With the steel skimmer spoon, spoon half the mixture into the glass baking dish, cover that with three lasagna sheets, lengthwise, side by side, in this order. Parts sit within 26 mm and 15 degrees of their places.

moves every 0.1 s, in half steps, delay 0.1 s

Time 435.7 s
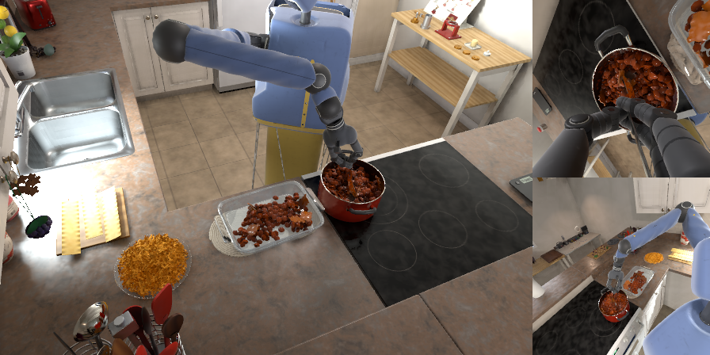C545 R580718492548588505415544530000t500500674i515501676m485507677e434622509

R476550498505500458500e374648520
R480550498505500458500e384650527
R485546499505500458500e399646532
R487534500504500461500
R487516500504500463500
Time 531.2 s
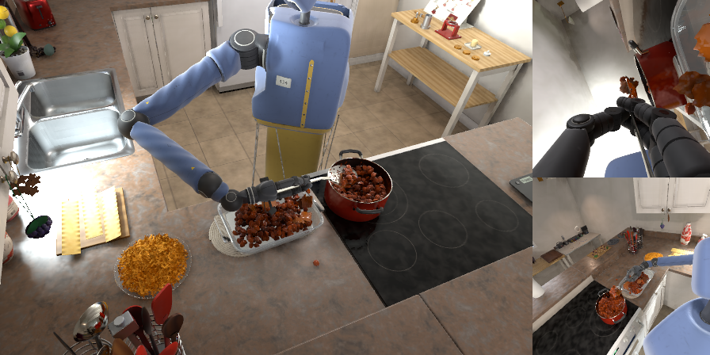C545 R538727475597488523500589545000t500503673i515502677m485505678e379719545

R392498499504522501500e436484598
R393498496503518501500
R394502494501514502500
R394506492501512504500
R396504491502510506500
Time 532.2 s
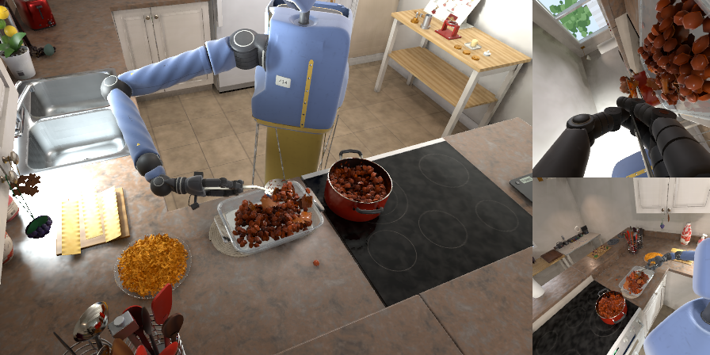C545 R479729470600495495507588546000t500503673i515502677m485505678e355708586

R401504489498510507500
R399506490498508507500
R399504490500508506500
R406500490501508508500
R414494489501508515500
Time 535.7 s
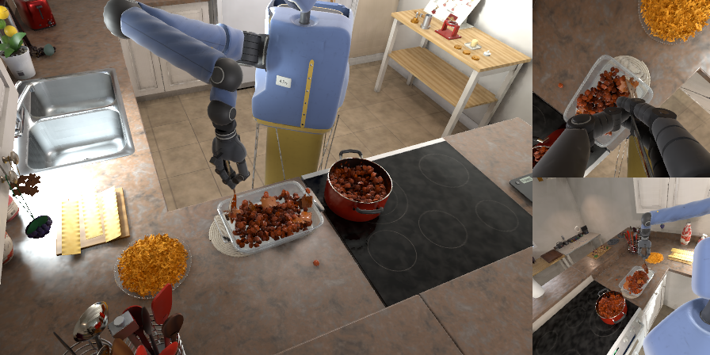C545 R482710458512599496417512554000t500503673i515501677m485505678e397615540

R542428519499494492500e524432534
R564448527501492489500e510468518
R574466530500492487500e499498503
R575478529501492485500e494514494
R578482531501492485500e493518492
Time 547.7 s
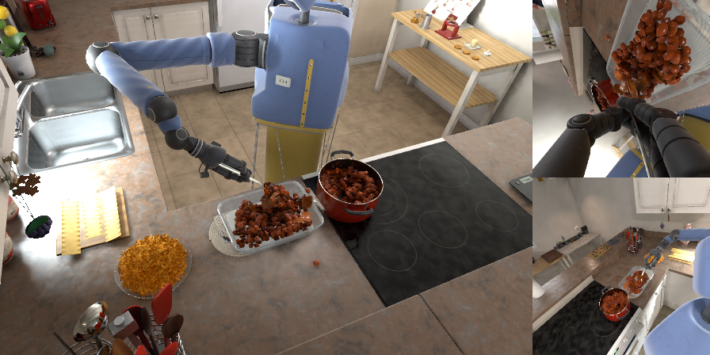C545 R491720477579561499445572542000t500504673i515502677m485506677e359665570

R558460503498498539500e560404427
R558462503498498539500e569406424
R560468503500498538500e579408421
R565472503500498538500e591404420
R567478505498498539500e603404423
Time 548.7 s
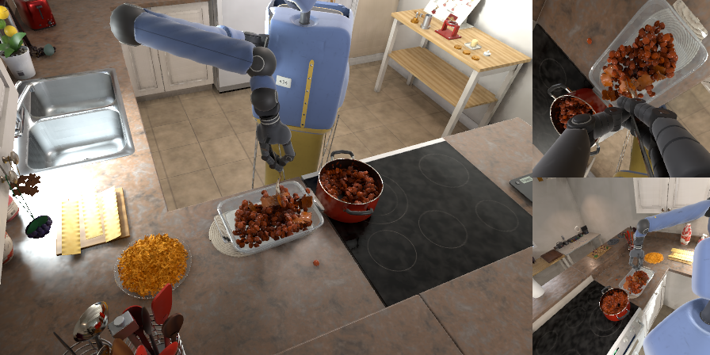C545 R521708477522597499411521539000t500504673i515502677m485505677e406615530

R518498502e545470489
R507498502499500504500e516490497
hold
hold
hold
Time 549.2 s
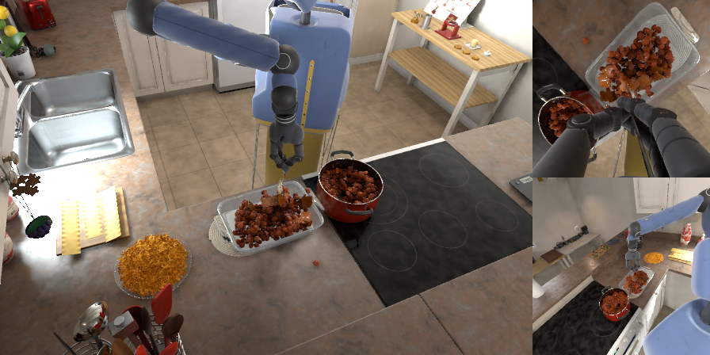C545 R525708477512599498409512539000t500504673i515502677m485505677e418607528

hold
hold
hold
hold
hold
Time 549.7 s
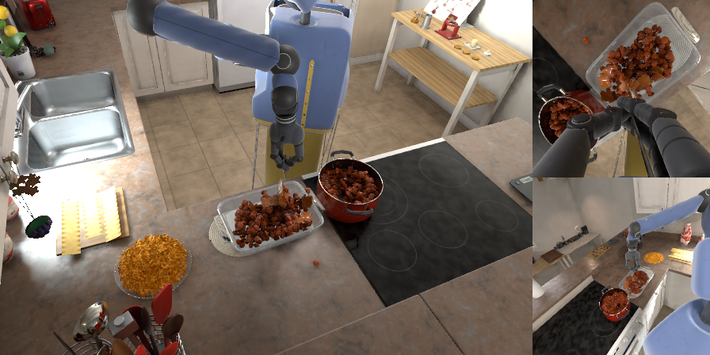C545 R525708477513599498409512539000t500504673i515502677m485505677e418607527

hold
hold
hold
hold
hold
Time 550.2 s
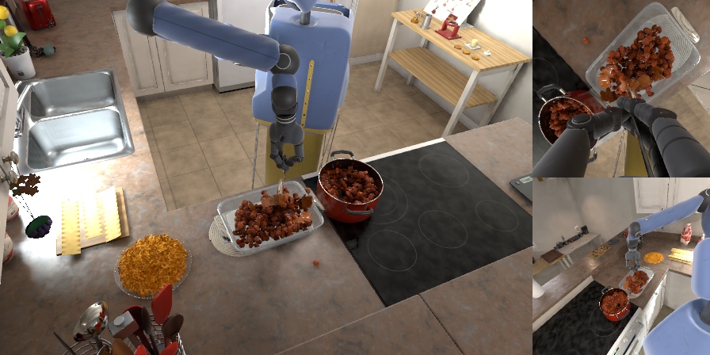C545 R525708477513599498409512539000t500504673i515502677m485505677e418607527

hold
hold
hold
hold
hold
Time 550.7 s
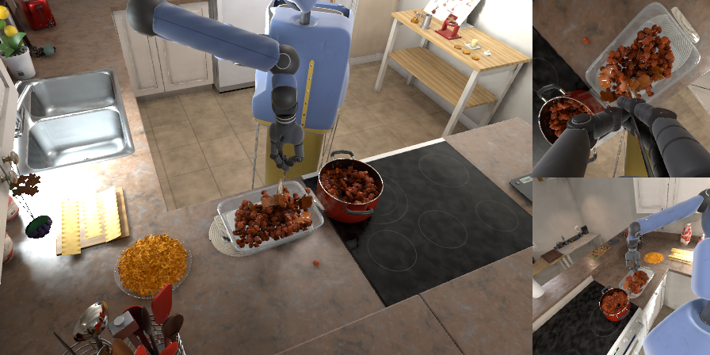C545 R525708477513599498409512539000t500504673i515502677m485505677e418607527

hold
hold
hold
hold
hold
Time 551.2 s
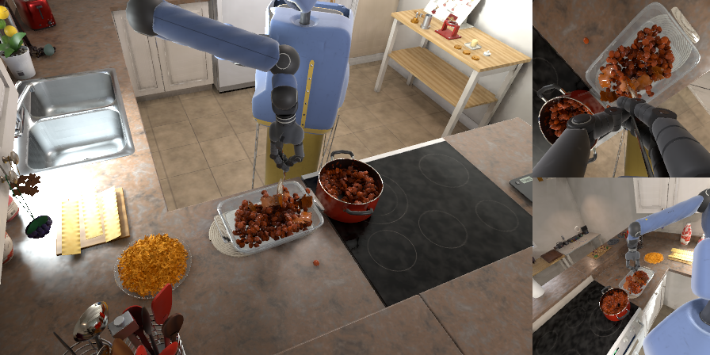C545 R525708477513599498409512539000t500504673i515502677m485505677e418607527

hold
hold
hold
hold
hold
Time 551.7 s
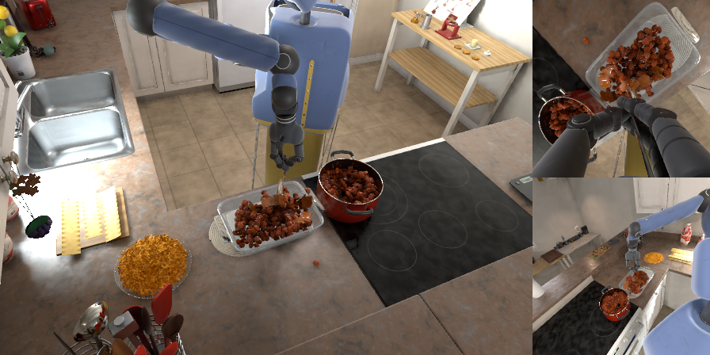C545 R525708477513599498409512539000t500504673i515502677m485505677e418607527

hold
hold
hold
hold
hold
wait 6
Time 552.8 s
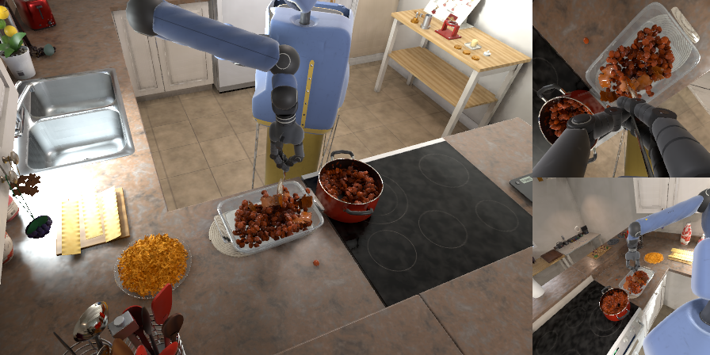C545 R525708477513599498409512539000t500504673i515502677m485505677e418607527

hold
hold
hold
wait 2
R512466504
R521436506501498497500
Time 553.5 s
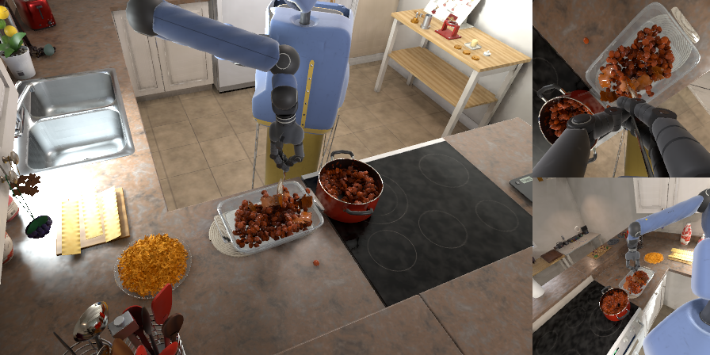C545 R525708477513599499409512539000t500504673i515502677m485505677e418607527

R539422510500496494500m500482491
R553426512501494491500
R561438513501494491500
R568450515501492489500e521488495
R577464516501492489500e525496487
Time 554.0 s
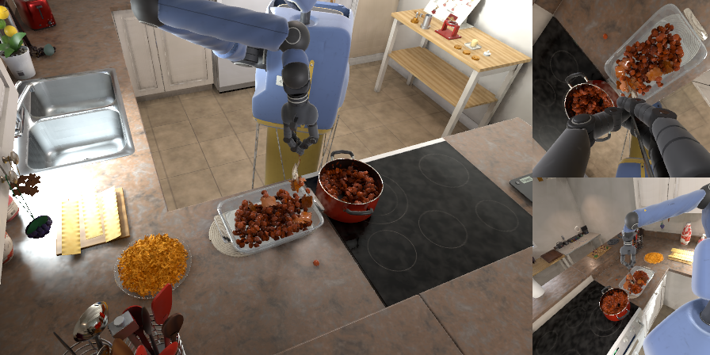C545 R537690480519598500408518535000t500504673i515502677m485505677e422601529

R582476519502494489500e530504477
R589490519501496491500
R589498519501496491500
R591502518501494491500
R586500517501496491500
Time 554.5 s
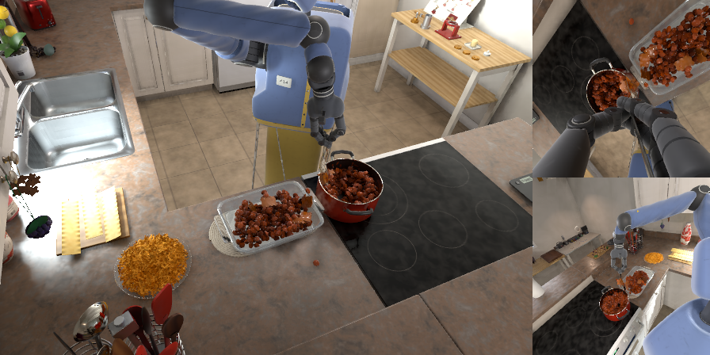C545 R560686484527596502408525530000t500504673i515502677m485505677e433601523

R573500515500496494500
R555500513
R530498507499498496500
hold
hold
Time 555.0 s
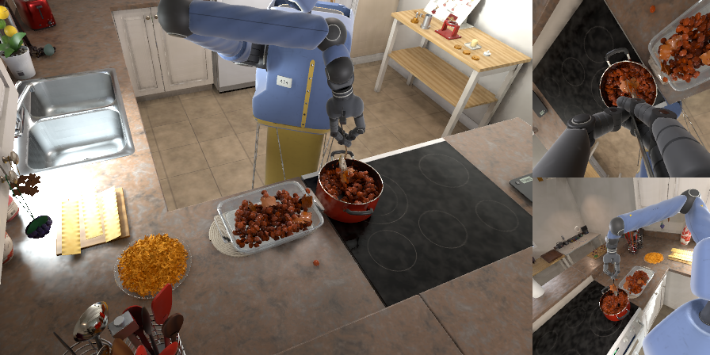C545 R574687487531595503408529527000t500504673i515502677m485505677e442603517

hold
R505498503
hold
R505502503
R503526503501500502500e502510493
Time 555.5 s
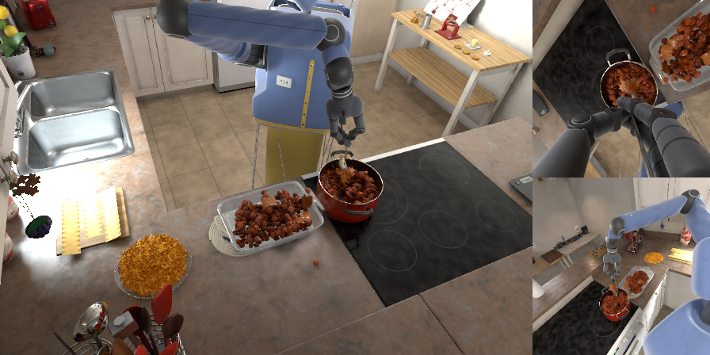C545 R574687487531595503408529527000t500504673i515502677m485505677e442603517

R505552503e505522484
R507568502499500503500
R507570502499500503500
R505570503
R501570504500500500500
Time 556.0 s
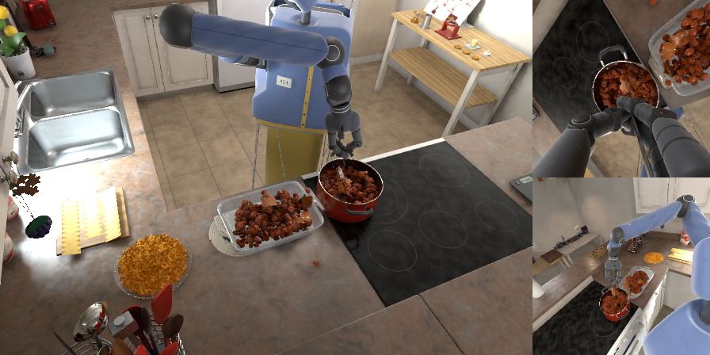C545 R575702487529596503408528527000t500504673i515502677m485505677e444609513

R490564501501500491500
R481560500502500482500
R470554498504502475500e404590499
R468548498505502471500
R467540496504500467500
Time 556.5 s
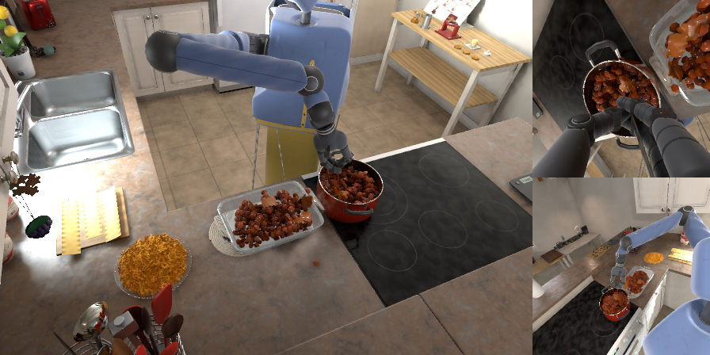C545 R569720486545589505414542529000t500503673i515501677m485505677e426631509

R470536498505500465500
R476536498505500465500
R485538501505500465500
R503536503505500471500
R521530506504500480500
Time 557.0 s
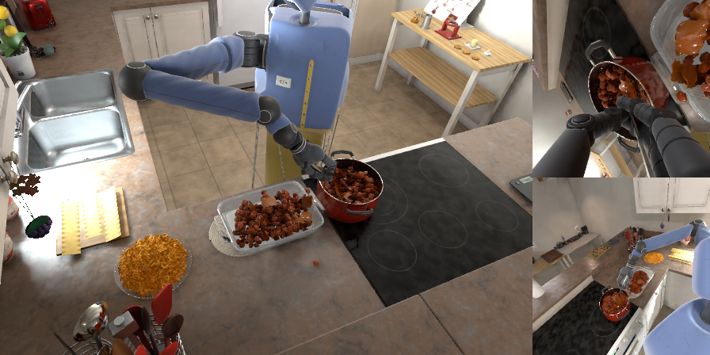C545 R564728486570571509431565531000t500503673i515501677m485505677e402660516

R538520506502500487500
R547514507499500492500e514528487
R541508507499500492500
R527506506500502487500
R504502501501502478500
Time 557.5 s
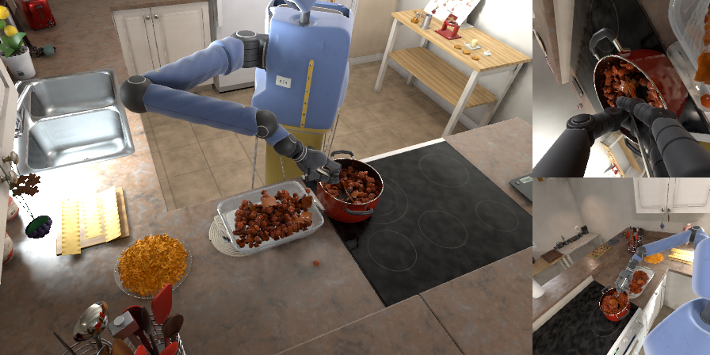C545 R571731487576564511436570532000t500503673i515501677m485505677e403667514

R485496501503502472500
R472488499502502468500
R468488498503500465500
R463494498506498462500
R460504495507498459500
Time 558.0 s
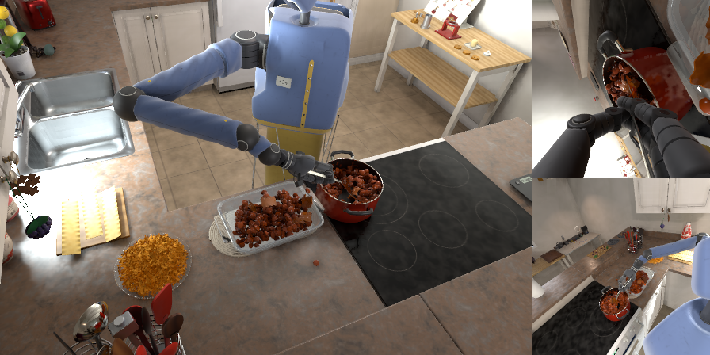C545 R565730486588546513453581534000t500504672i515502677m485506678e391682522

R459510493507498458500
R464512493507498458500
R468512494507498459500e474594553
R475506494506496462500e488584540
R478492493507496464500e493574534
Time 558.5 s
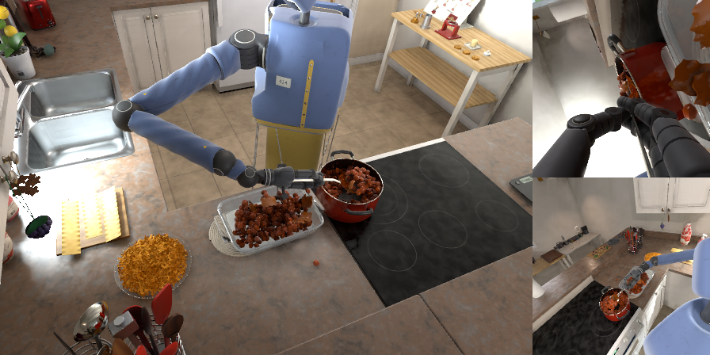C545 R554732484598513516482590538000t500504672i515502677m485506678e381706537

R484478495506496468500e498562526
R486472496504496475500e501552521
R489474498504496480500e501542516
R495482497
R500494500502500493500
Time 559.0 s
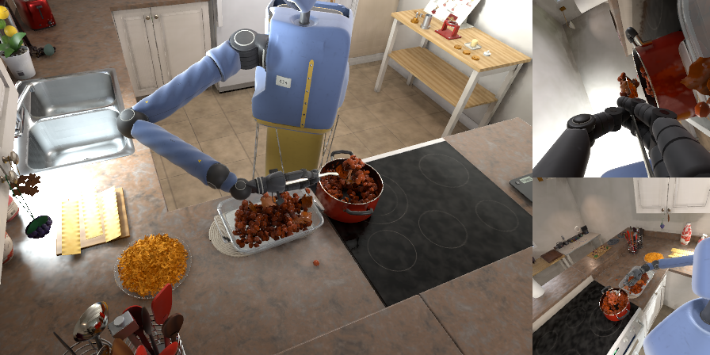C545 R549726483597491520500591542000t500504672i515502677m485506678e380719543

hold
hold
hold
hold
hold
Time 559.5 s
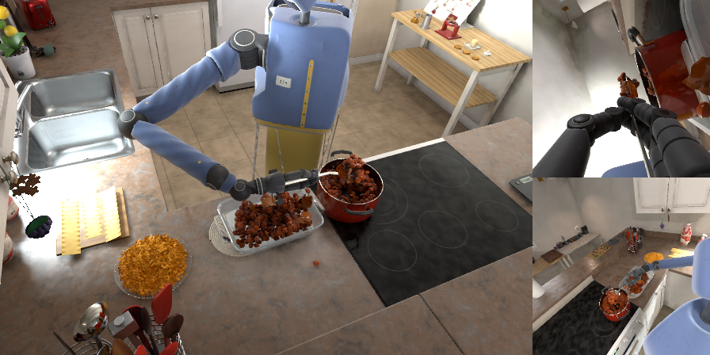C545 R549726483597489520501591542000t500504672i515502677m485506678e380720543

hold
R480498498504502499500
R451496493506506498500
R422496488508508497500
R406496483508510499500
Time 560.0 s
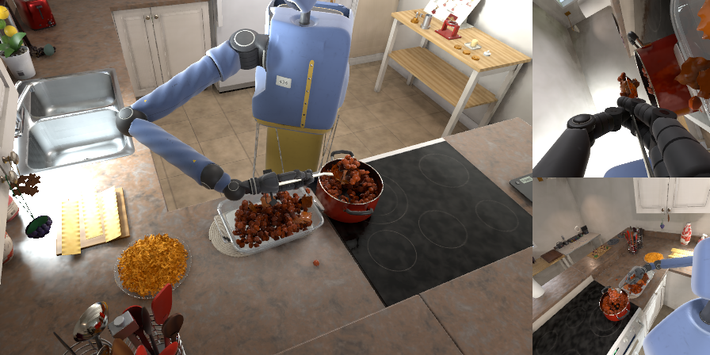C545 R542726482598489517503590544000t500504672i515502677m485506678e377720547

R397496482510512499500
R394496481510512499500e452482576
R395498483508510499500e457480572
R396498485505508503500
R397502489501508504500
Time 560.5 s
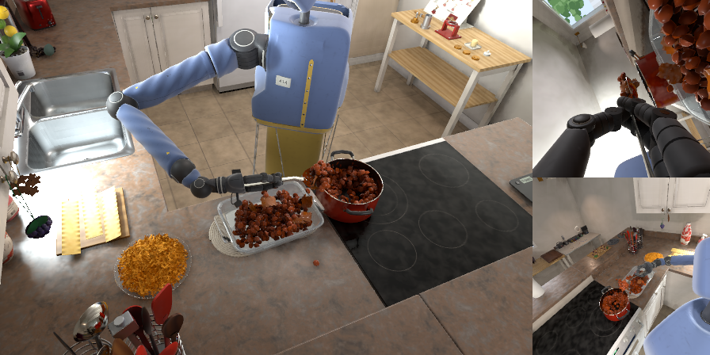C545 R513726476599489506507586551000t500504672i515502677m485506678e364715566

R397506490499508504500
R397506490500508506500
R399504490500508506500
R399504490498508507500
R397504490498506507500
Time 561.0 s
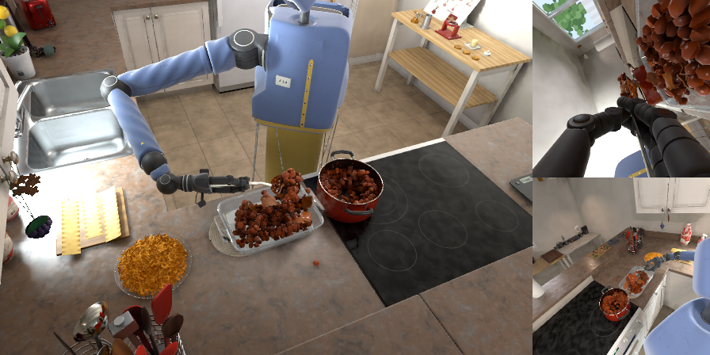C545 R485728473600495498505586550000t500504672i515502677m485506678e356708583

R399504490499506509500
R401506489499508509500e484464535
R410500490498506513500e487456530
R423490490498506520500e489454523
R459480493499502528500e495456504
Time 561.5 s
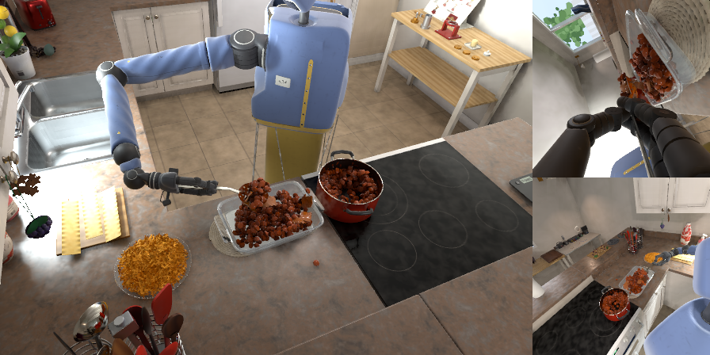C545 R456730470599508491497587549000t500504672i515502677m485506678e350695595

R492474496500500536500e497452486
R518468498498498539500e502446474
R530470500498496539500
R536468500498496539500
R539468502499496540500
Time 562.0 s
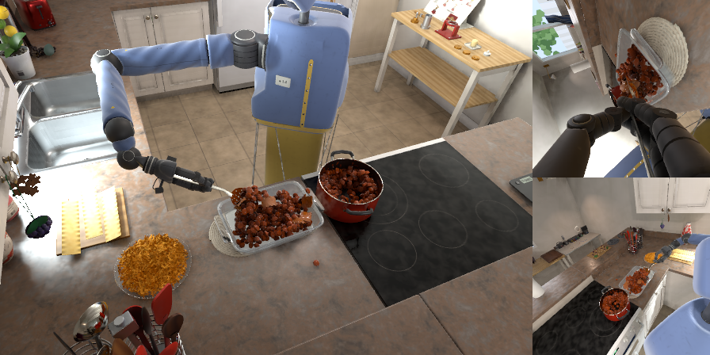C545 R458725469592537491471583548000t500504672i515502677m485506678e351685591

R543462502501498540500
R546458499501498540500
R552456497501498540500
R554456497503498539500
R559458499505498539500
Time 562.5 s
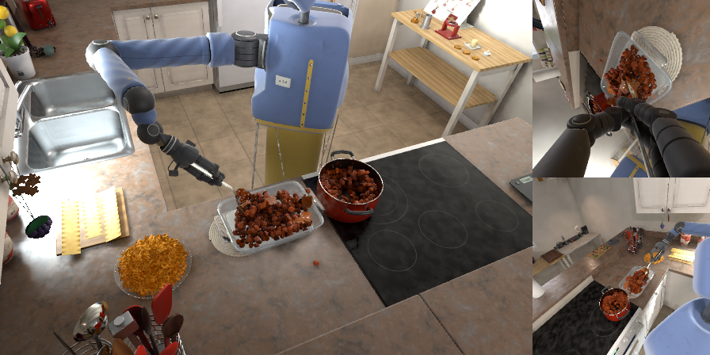C545 R468716468573567492443567547000t500504672i515502677m485505677e355668577

R561462498503498539500
R563468498503498539500e565410412
R564472497503498539500e574404414
R567476498503498539500e586394416
R567482498503500539500e598386420
